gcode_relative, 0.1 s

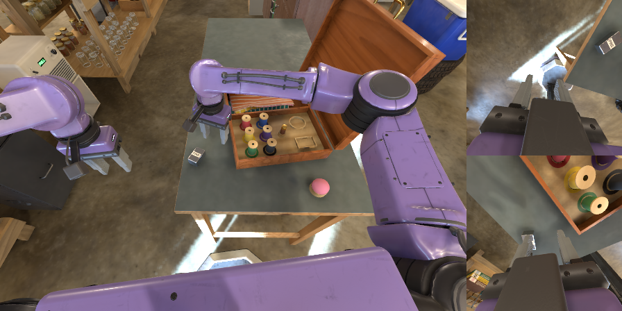R 503 2 103, 0 -1 -100, -49 -87 1, 52. L 389 255 162, 0 0 -100, 2 -100 0, 46. Base. Camera 119 -8 583, 53 -7 -84, -12 -99 0

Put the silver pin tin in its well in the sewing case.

T1 G91 G1 X-2.8 Y13.9 Z-5.1 A0.0 B0.0 C-1.4 S52.2
